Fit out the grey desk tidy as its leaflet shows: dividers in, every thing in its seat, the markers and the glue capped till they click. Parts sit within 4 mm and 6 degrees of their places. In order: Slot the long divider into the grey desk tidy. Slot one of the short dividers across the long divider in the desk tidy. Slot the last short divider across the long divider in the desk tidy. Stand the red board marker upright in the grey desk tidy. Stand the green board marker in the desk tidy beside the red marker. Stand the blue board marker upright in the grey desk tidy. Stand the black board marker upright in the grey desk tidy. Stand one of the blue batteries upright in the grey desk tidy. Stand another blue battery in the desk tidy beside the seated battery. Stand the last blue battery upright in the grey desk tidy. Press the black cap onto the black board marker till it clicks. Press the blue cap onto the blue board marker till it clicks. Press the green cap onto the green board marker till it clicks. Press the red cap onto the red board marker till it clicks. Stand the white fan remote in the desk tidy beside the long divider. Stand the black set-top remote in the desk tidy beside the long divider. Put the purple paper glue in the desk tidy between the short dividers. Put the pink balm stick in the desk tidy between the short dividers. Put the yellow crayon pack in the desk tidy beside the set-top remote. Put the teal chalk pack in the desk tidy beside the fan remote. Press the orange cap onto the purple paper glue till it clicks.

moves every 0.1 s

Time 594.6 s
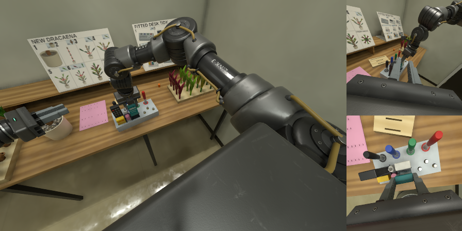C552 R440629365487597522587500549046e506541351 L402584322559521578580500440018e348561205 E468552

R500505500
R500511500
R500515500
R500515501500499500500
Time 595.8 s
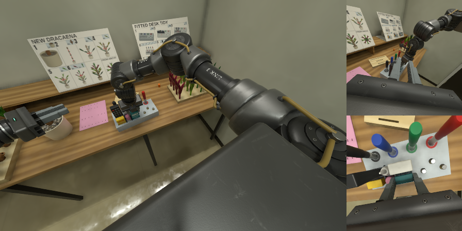C552 R440643366487597522587500550046e504550351 L402584322559521578580500440018e348561205 E468552

R500500500
hold
hold
R500499500500500500506
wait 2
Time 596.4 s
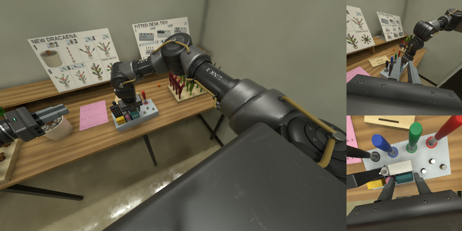C552 R440643366487597522587500550052e504550351 L402584322559521578580500440018e348561205 E468552

hold
R500498500
R500493500
R502481499500501500497
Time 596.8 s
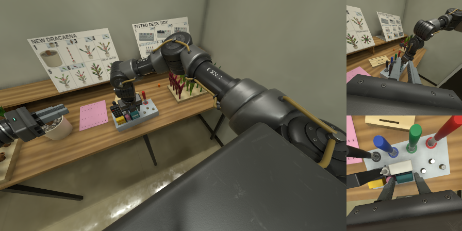C552 R440641366487597522587500550052e504550351 L402584322559521578580500440018e348561205 E468552

R505466499499502500500
R512458499498504500500
R521462500496509500497e519473507
R534476503494515499500e527479510
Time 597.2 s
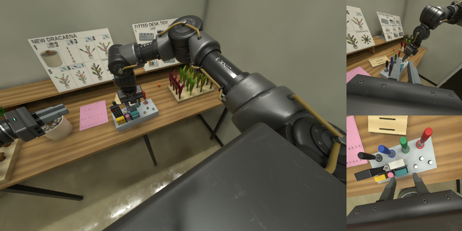C552 R446626366489597520591502542046e509540353 L402584322559521578580500440018e348561206 E468552

R546492507491520499497e535486513
R556506510490525499500e540496515
R560514510490527499497
R559518509490527498500
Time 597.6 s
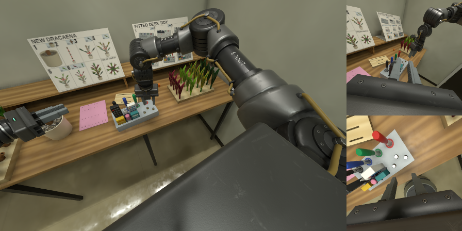C552 R468628369495599510600504508040e525537359 L402584322559521578580500440018e348560205 E468552

R556519508491526498497
R547516507493522497500
R536512505494516497500e524506504
R520506503496510499500e514500502
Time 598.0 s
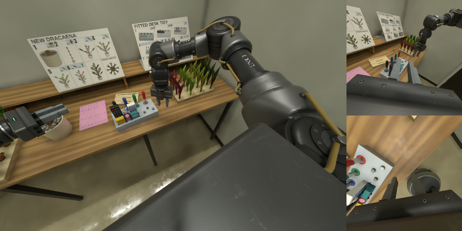C552 R485634372500600501598500480037e540542362 L402583322559521578580500440018e347560205 E468552

R508502501e504496500
Re501498500
R500500499500500499497
hold
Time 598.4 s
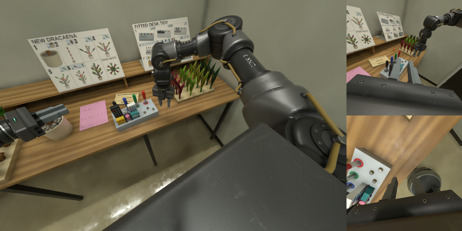C552 R486635372500600500598500478034e541542363 L402584322559521578580500440018e348561206 E468552

hold
hold
R500500500
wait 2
B504500500
B514500500
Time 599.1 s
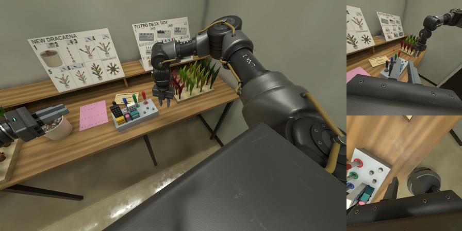C552 R486635372500600500598500478034e541542363 L402584322559521578580500440018e348561206 E468552

B529500500
R498502503500500500500 B543500500
B554500500
B560500500
